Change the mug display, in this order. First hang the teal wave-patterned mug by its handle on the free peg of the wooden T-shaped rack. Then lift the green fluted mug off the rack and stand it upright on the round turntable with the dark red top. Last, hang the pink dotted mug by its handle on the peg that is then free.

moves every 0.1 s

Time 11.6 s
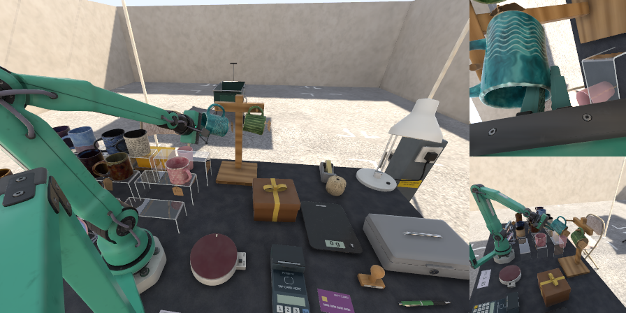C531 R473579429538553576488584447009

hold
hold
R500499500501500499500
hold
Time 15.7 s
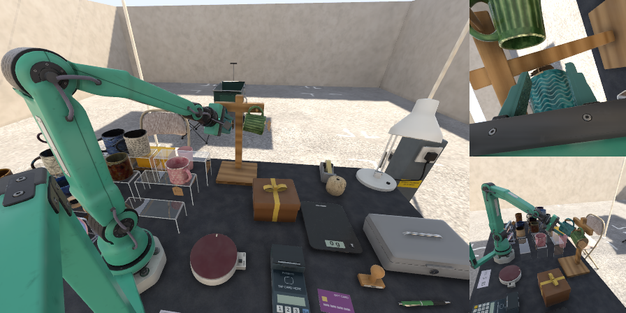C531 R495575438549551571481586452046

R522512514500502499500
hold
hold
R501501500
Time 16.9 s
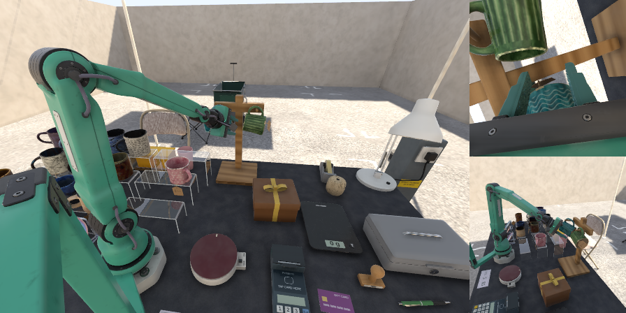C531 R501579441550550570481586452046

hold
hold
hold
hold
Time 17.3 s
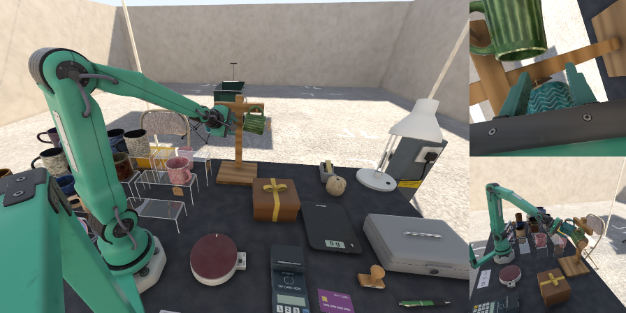C531 R501578441550550570481586452046

hold
hold
hold
hold
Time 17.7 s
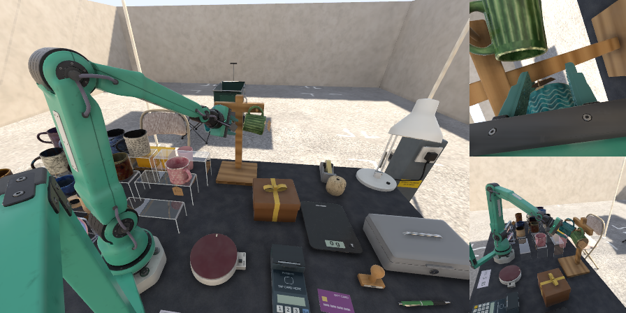C531 R501578441550550570481586452046

hold
hold
R507504503500501500500
R514507507500502500500
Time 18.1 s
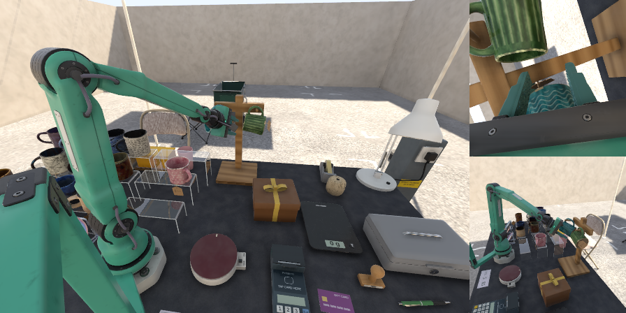C531 R502579442551550570481586453046

R520510510
R521510511500502500500
R521511509500502500500
R520509507499501498482
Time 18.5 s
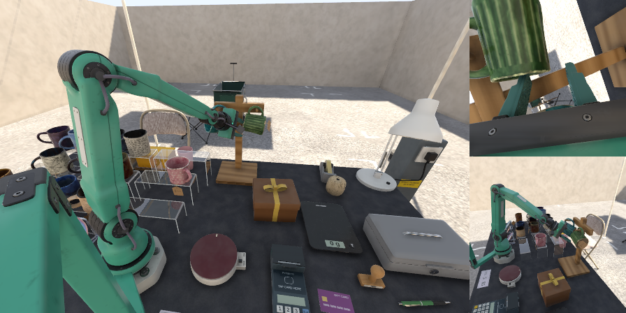C531 R509583445552550569479586453046

R515506501497499496500
R510503496495497493500
R507500492494496491500
R506500490492495490500
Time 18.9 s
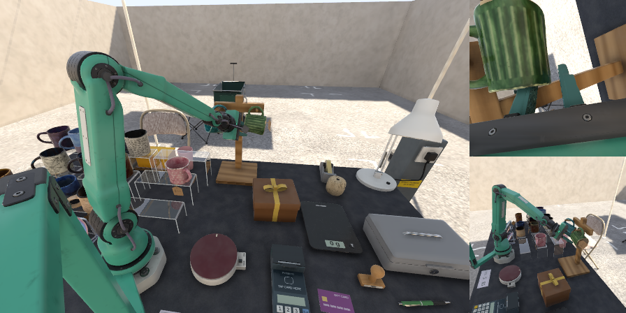C531 R513584444554550568487584448028

R507499491491494489500
R508499492491494489490
R509499494491494488500
R510499495490494489500
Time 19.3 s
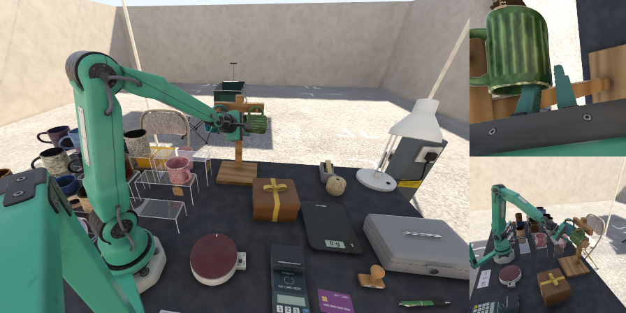C531 R516584441556550566504578438018

R509500495491494489500
R508500496492495491500
R505500497495496494500
R503500499497498497500
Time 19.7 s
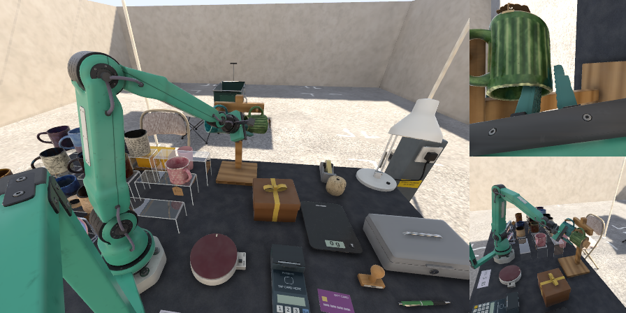C531 R518584440557550565515571432018

hold
R500500500500500500482
R500500500
hold
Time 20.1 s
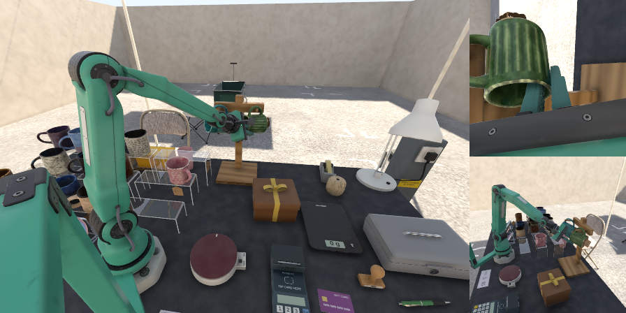C531 R518584440557550565515571431010

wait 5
R499499500
hold
hold
R499494498498500501500
R499490494496501503500
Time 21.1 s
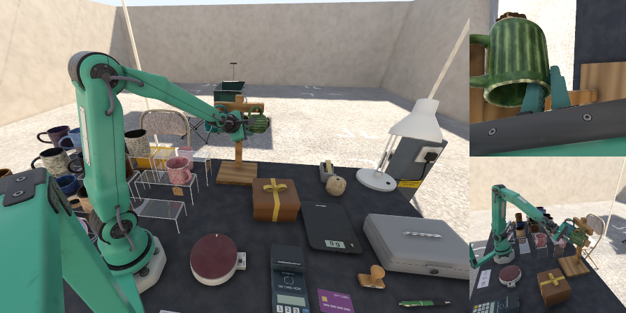C531 R518584440557551564514571431009

R499487486495502504500
R498487477496503504500
R496489469498504502500
R495491464500504500500
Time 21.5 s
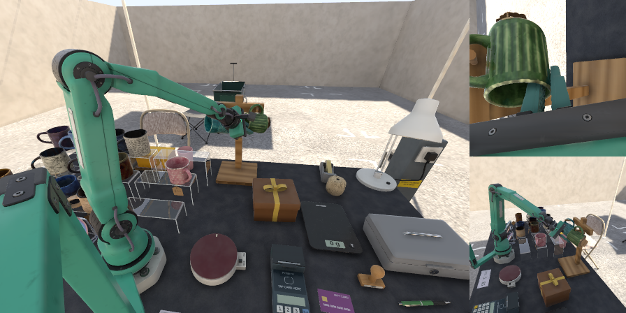C531 R517580433556558560509567427009

R495494461500505500500
R497497457498505501500
R503503450492506503500
R508509442486506506500
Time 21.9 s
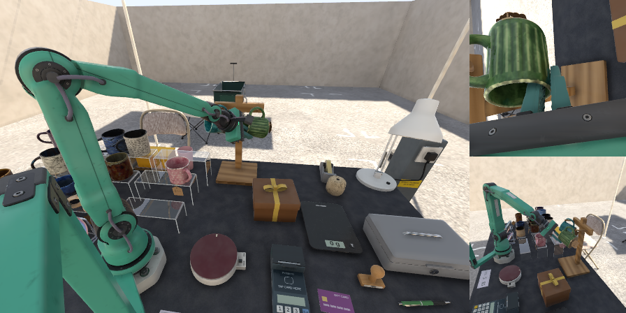C531 R516579418559560554503565424009

R511514434480506510500
R511517429477505514500
R507518427477504516500
R502517426478503518500
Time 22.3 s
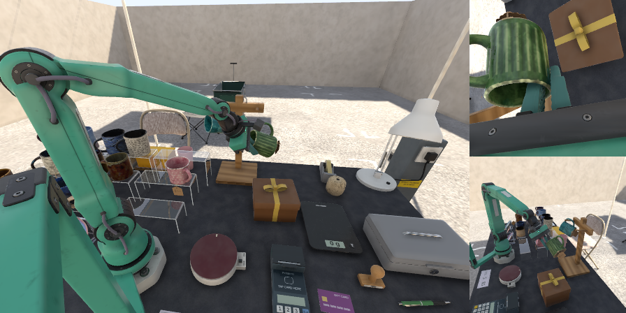C531 R519584395550580533490543410009

R495517425480502520500
R489515425481502522500
R482514427483501525500
R476511428486501526500
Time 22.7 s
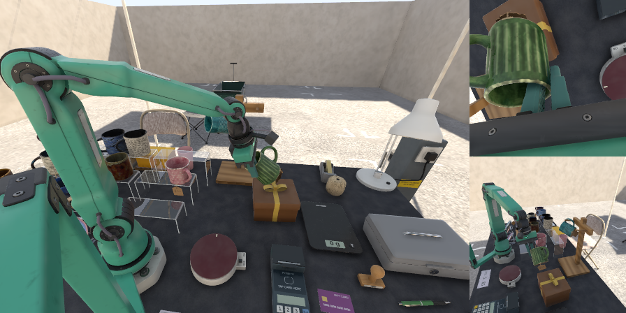C531 R516590369528596511480517403009

R470509431488500528500
R465507433491500530500
R459505436494500532500
R454504440498500534500
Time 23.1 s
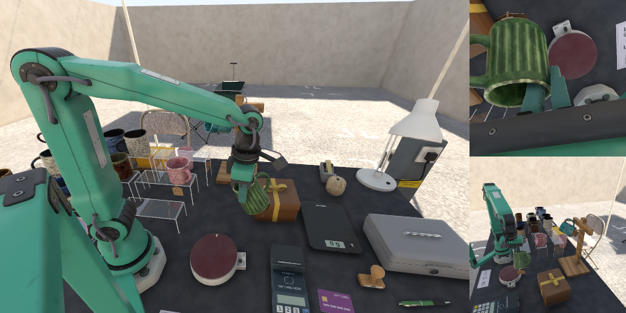C531 R506593349497600500477499403009

R453509448502500534500
R455517458505501531500
R467531472505501523500
R479542486504500514500
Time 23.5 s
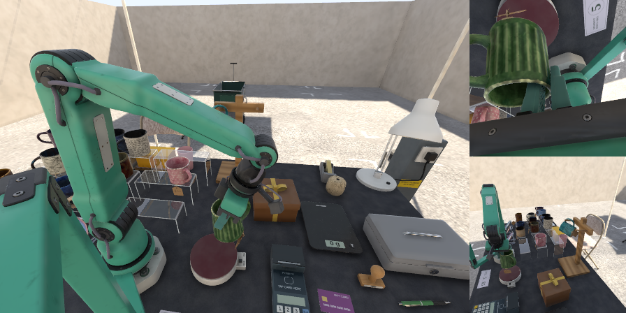C531 R489599330458591502478493403009

R487545496
R489541500
R489534502501499500500
R488529502
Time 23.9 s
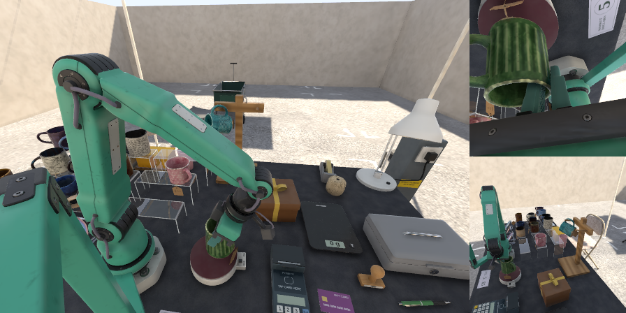C531 R485613329453588503480493402009

R488526503500499500500
R489522502500499500500
R492514501
R496507500501499500500
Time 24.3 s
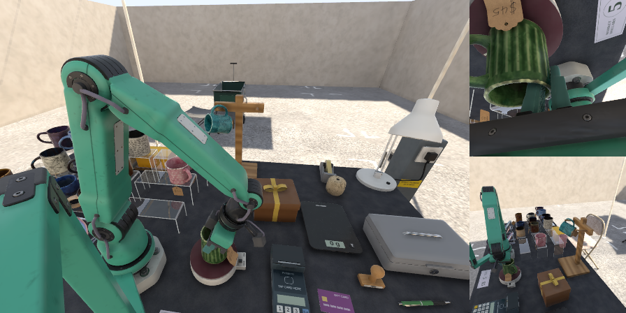C531 R481622331452588502481492402009

hold
hold
hold
hold
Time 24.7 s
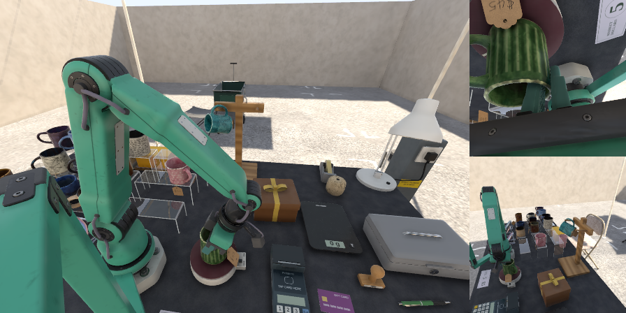C531 R480622331453588502482493402009

hold
R501499498
hold
hold
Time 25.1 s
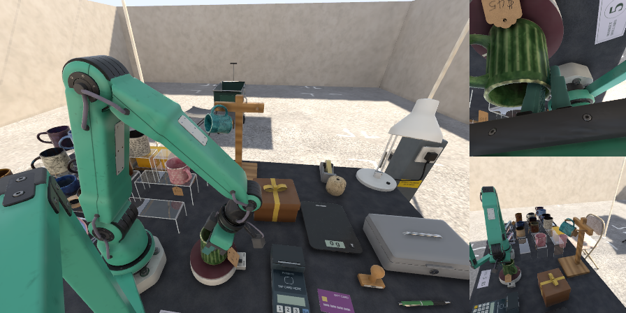C531 R481622330453588503481493402009

hold
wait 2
R500502499
R500504499
R499506499
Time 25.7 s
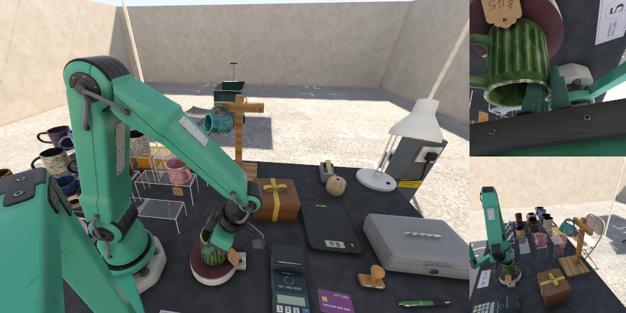C531 R481623330453588503481493402009

R500506499
R500506499500501501500
R500506499
R500499501500500500500
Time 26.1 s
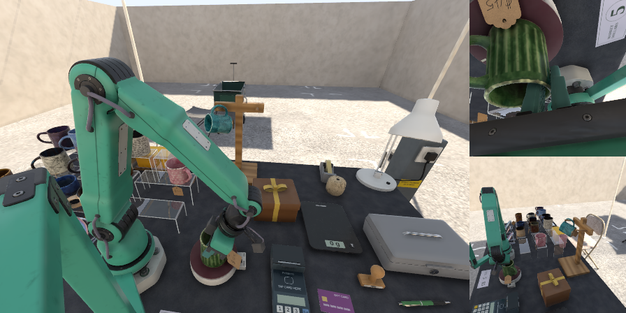C531 R481625329452588504481494402009

R500497504
hold
hold
hold
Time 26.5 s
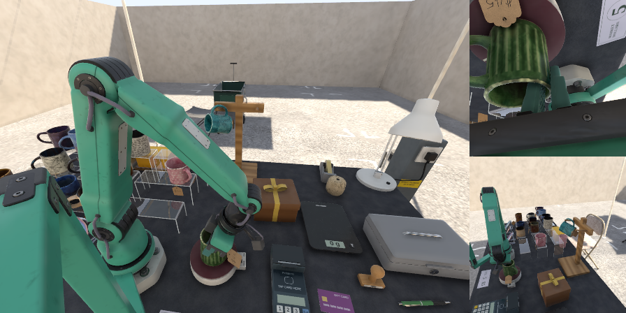C531 R480625331452588503482493402009

hold
hold
R500500499500501500537
hold
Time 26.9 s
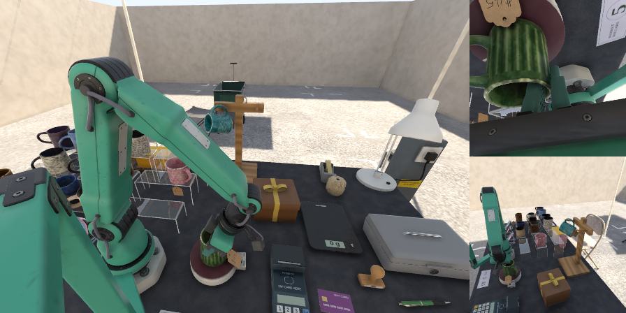C531 R481625330452588503481493402009

hold
R500500499
hold
hold
R501497500
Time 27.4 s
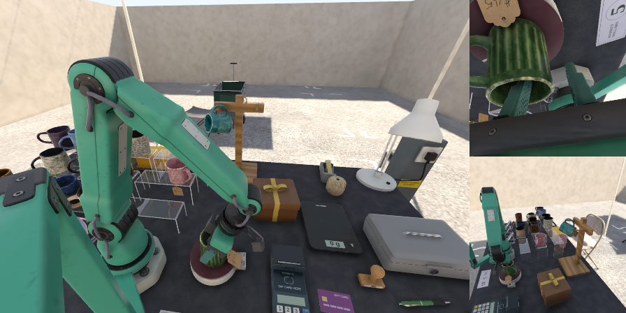C531 R481625330452588503481493402046

R504486500
R508474502499500500500
R512465507497502498500
R513462516493505495500
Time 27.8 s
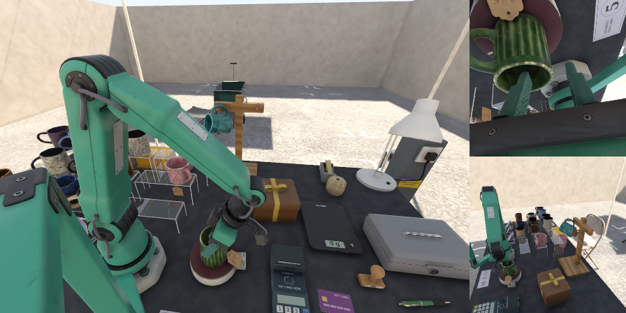C531 R483617331453588502480492402046

R510465532488510490500
R506471546485515486500
R500476556485519482500
R494481561488522479500
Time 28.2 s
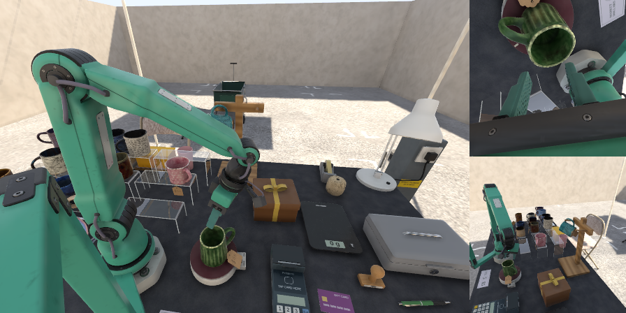C531 R486606345466594494463481409046

R487483562492524478500
R482485561497525479500
R477486559501525480500
R472487557506525482500
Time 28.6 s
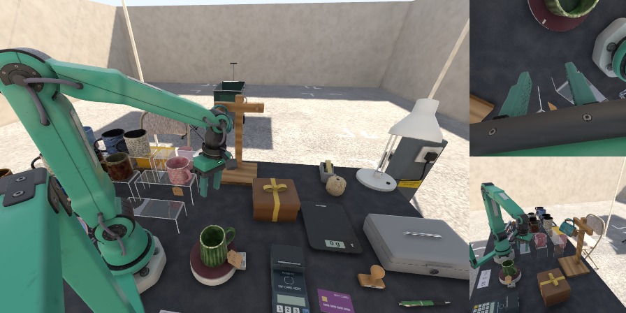C531 R480600368489599493435488425046

R466488555510525484500
R460489553513525487500
R454490551516525491500
R448491549519524495500
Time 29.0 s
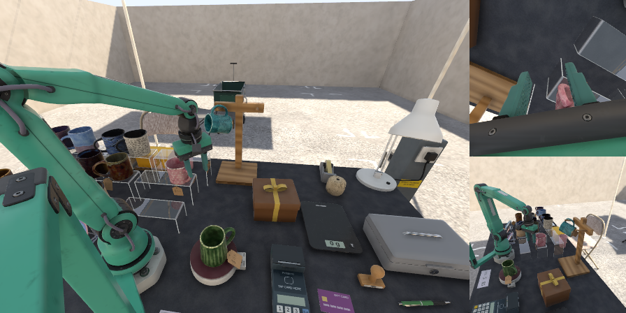C531 R467596387506600508415509448046

R441492546521524499500
R436494542522523503500
R434497536522522508500
R436502529521519511500
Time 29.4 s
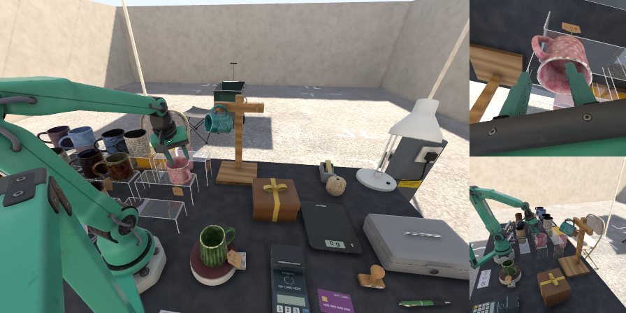C531 R448594401510595530404518477046

R449511522516514511500
R465517516511509508500
R480515510505505505500
hold
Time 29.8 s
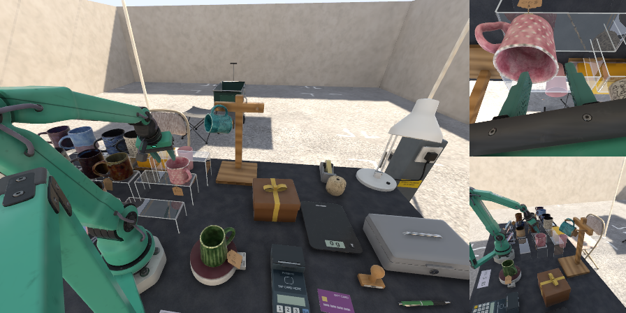C531 R435598407506590543401510492046

hold
hold
hold
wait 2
R500500501
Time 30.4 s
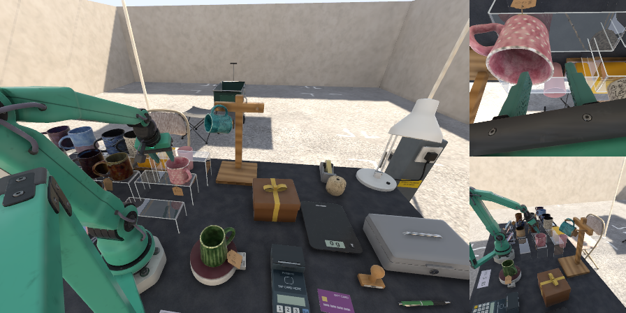C531 R433599408505590543401509493046

R500501502
hold
hold
hold
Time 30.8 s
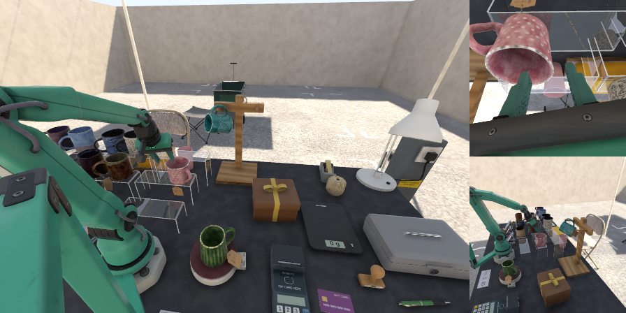C531 R433599408505590543401509493046

R499508502
R499517504501499500500
R499523506
R500525507
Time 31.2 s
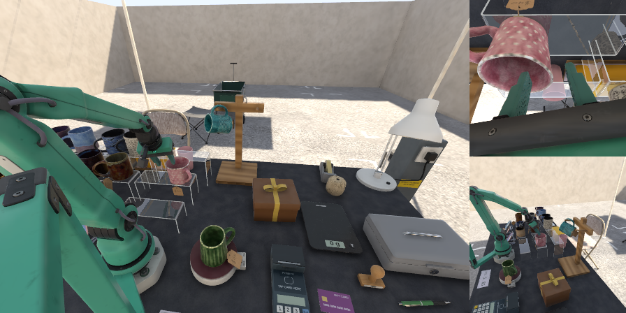C531 R433603409505590544401510492046

R500524506
R500522506
R500514504
R500507502
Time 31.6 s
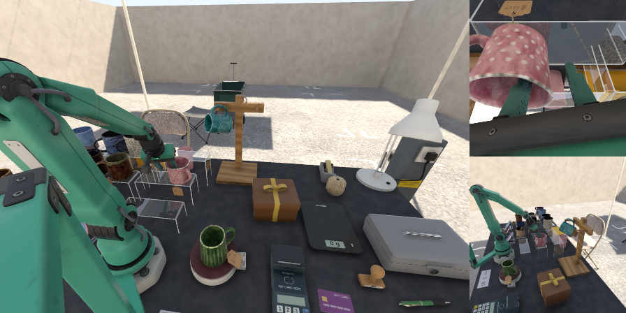C531 R433611412505590544401510492046

hold
R500500500500500500460
R500500500500500500460
R500500500500500500460
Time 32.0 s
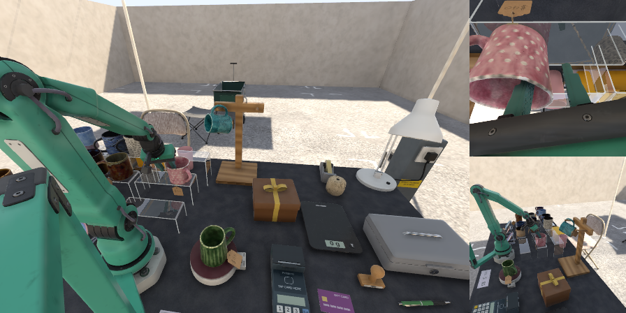C531 R433611412505590544401510492027

R500500500500500500462
hold
hold
hold
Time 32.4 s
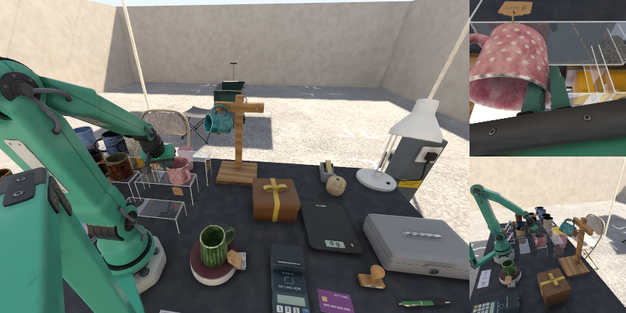C531 R433611412505590544401510492008

hold
hold
hold
R500487500
R501473500
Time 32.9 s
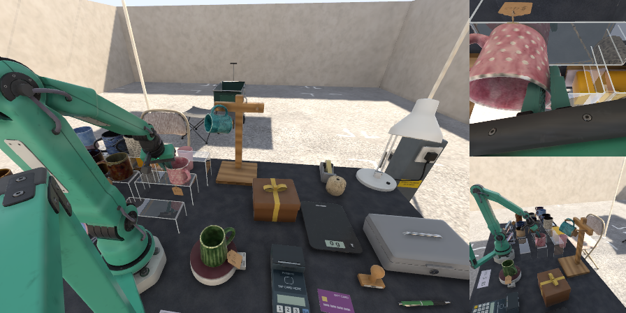C531 R433611411505590543401509492008

R507459502501498498500
R515453502502496495500
R528452503503492490500
R542454505504489485500
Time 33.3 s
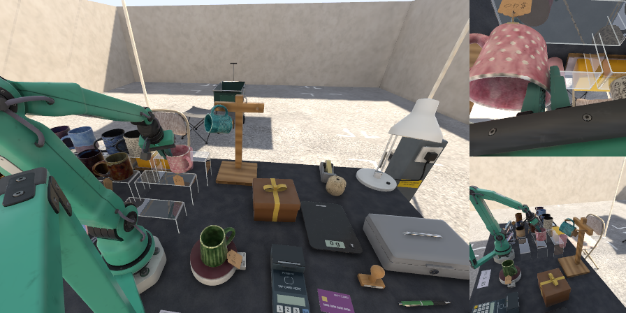C531 R437596412507589545402514488008

R555459506503485480500
R563463507503483477500
R569468507501482474500
R572472507500482472500
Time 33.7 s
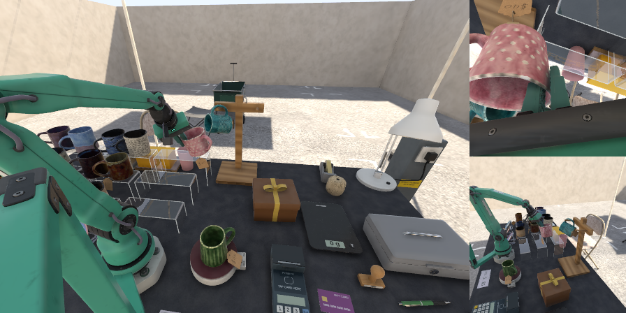C531 R453584414518585550410535473008

R574477506498481469500
R576481505496480467500
R577486503494479465500
R577491502491479464500
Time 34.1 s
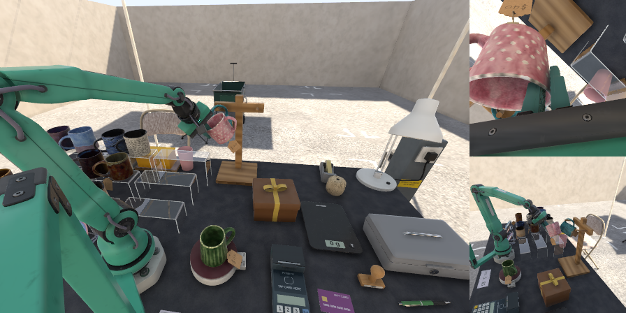C531 R481576417537575554442564450008

R575498500489479463500
R571504499487480463500
R564509501487482466500
R556512505488484469500
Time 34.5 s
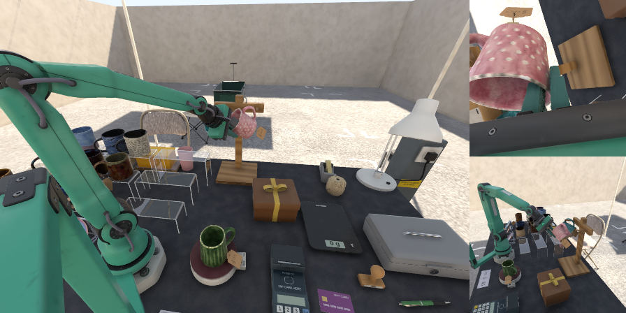C531 R505576418553564555486571431008

R541512513491487477500
R527509519494491486500
R514505516498495493500
hold
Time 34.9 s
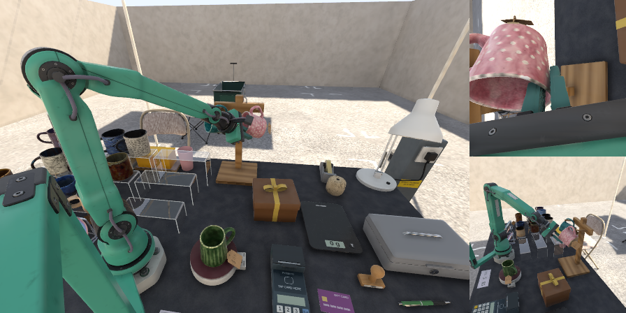C531 R516580423558558557509565424008

hold
hold
hold
R500500508500499499500
R502501515501498499500
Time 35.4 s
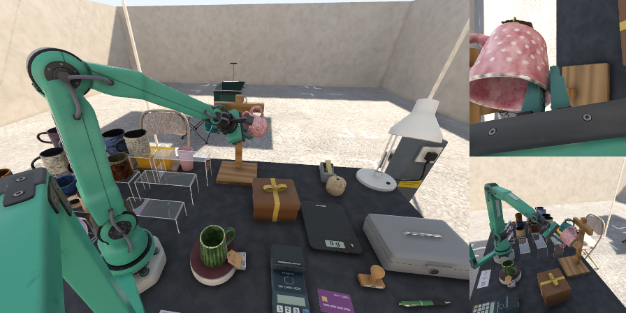C531 R516580424558557557511565424008

R503502520501497499500
R503502521501497500500
R502502522501497500500
R502502521501497500500
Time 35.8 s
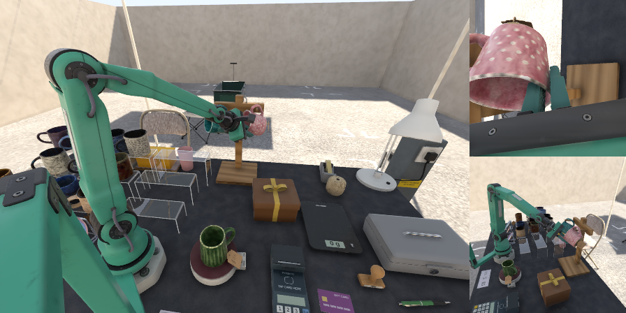C531 R518581431557557559513565425008

R502503519
R502505516501498499500
R501507511
R500509505
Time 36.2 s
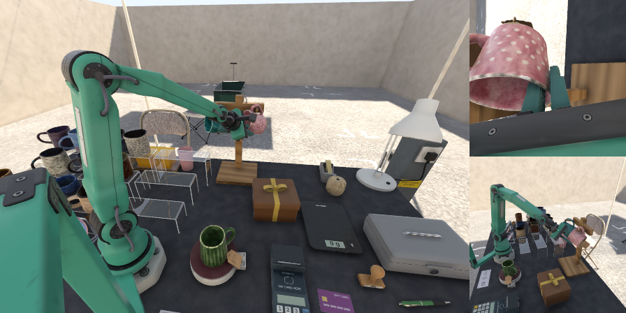C531 R518583437555557561515565426008

hold
R500503500500500500500
hold
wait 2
R500501500500500500537
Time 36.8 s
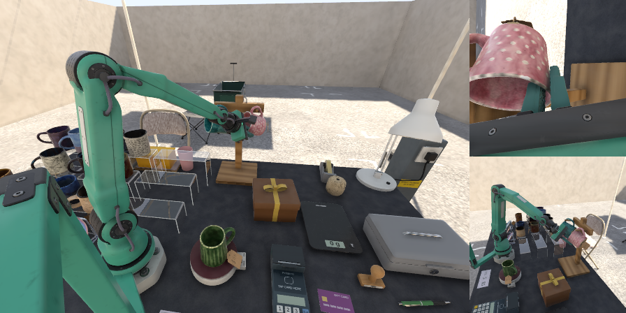C531 R518585438555557561515565426008

hold
hold
R499500500
hold
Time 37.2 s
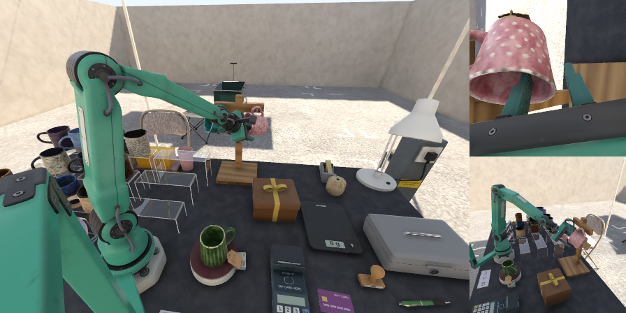C531 R518585438555557561515565426045

hold
R496498497
R489493492
R482487486500499500500
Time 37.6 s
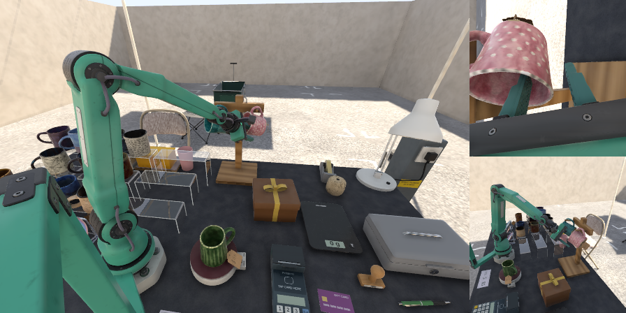C531 R517584437555557561515565426045

R478482482
R476479480
R476476479499499500500
R476473478
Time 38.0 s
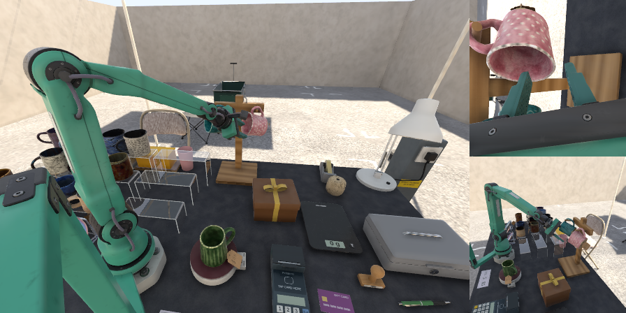C531 R509577430555557562516565426045

R477471477
R480472478500500500500
R484476482
R489483487
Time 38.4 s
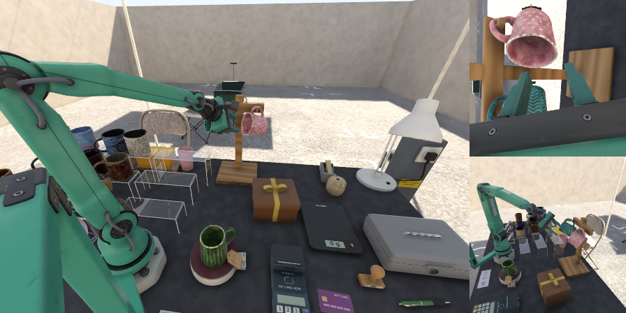C531 R502567422554557562517565426045

hold
hold
hold
hold
